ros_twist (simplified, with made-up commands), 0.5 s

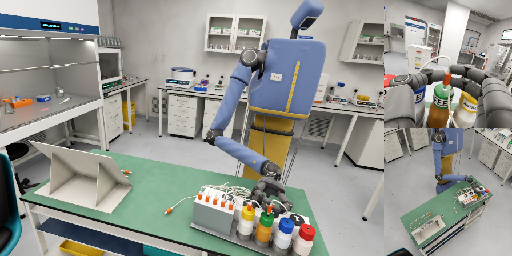R 908 17 184, 100 0 2, -1 -99 14, 7, tips 0 -17 158, 15 12 159, -15 13 159. Base. Camera 1560 -61 718, -86 -32 -38, -37 92 6

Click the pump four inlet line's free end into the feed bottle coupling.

twist: {linear: {x: 0.006, y: -0.002, z: -0.008}, angular: {x: 0.00, y: 0.00, z: 0.00}}
gripper: {position: 0.000}
thumb: {thumb_x: 0.000, thumb_y: 0.000, thumb_z: 0.000}
index: {index_x: 0.000, index_y: 0.000, index_z: 0.000}
middle: {middle_x: 0.000, middle_y: 0.000, middle_z: 0.000}
cmd_vel: {linear: {x: 0.000, y: 0.000}, angular: {z: 0.000}}
